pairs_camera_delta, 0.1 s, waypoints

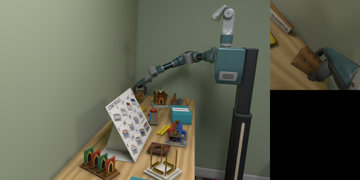R 47 25 2130, 1 88 48, -99 -6 12, 66, tips 15 7 125, 24 88 126, 7 88 125, -10 42 56, -22 42 51. Base. Camera 617, 3 -97 -24

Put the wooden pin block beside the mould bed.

position x=+0 y=-1 z=+2 rotation rx=-0.5 ry=+0.0 rz=+0.1 grip=-15 thumb thumb_x=+2 thumb_y=+27 thumb_z=-3 index index_x=-1 index_y=-13 index_z=+0 middle middle_x=+0 middle_y=-14 middle_z=-2 ring ring_x=+0 ring_y=+0 ring_z=+0 little little_x=+1 little_y=-1 little_z=+0 | base forward=-12 left=+11 turn_left=+0.8
